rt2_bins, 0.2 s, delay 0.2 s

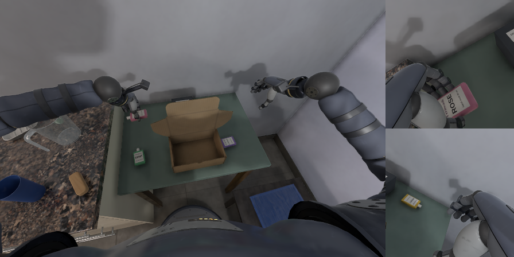R 532 -320 235, 15 22 -96, 98 9 18, 66, tips 15 6 125, 21 87 126, 4 87 125, -12 88 122, -28 89 109. L 555 185 175, -12 -10 -99, -97 -19 14, 45, tips 16 -15 125, 21 -75 126, 4 -75 125, -13 -74 122, -28 -70 109. Base. Head -6 56. Camera 121 -8 669, 56 -6 -83, -11 -99 0

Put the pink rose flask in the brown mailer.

0 154 149 109 126 132 129 80 128 128 128 128 128 128 128 128 128 128 128 128 128 128 128 109 123 142 126 129 99 176 128 128 128 128 128 128 128 128 128 128 128 128 128 128 128 128 128 128 128 128
